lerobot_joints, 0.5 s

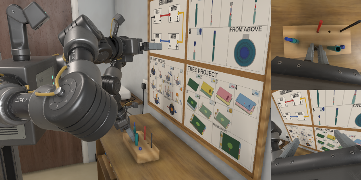R joints 97 44 -48 137 -63 -29 -52, 509 -104 486, 73 68 -7, 68 -72 13, 110. L joints 108 1 -123 125 -68 -26 32, 474 86 61, 47 1 -88, 1 -100 0, 13. Torso joints 671. Camera 424 -907 540, 6 97 -24, 100 -7 -1
{"right_j1.pos": 97.0, "right_j2.pos": 44.2, "right_j3.pos": -47.5, "right_j4.pos": 136.6, "right_j5.pos": -63.0, "right_j6.pos": -28.6, "right_j7.pos": -51.7, "right_grip.pos": 100, "left_j1.pos": 108.4, "left_j2.pos": 1.3, "left_j3.pos": -122.7, "left_j4.pos": 125.4, "left_j5.pos": -67.9, "left_j6.pos": -26.1, "left_j7.pos": 32.1, "left_grip.pos": 12, "t1.pos": 670.8}

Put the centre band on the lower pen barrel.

{"right_j1.pos": 97.0, "right_j2.pos": 44.0, "right_j3.pos": -47.6, "right_j4.pos": 136.4, "right_j5.pos": -63.1, "right_j6.pos": -28.7, "right_j7.pos": -51.7, "right_grip.pos": 100, "left_j1.pos": 118.7, "left_j2.pos": 6.9, "left_j3.pos": -117.8, "left_j4.pos": 130.0, "left_j5.pos": -67.9, "left_j6.pos": -16.5, "left_j7.pos": 30.1, "left_grip.pos": 0, "t1.pos": 670.8}
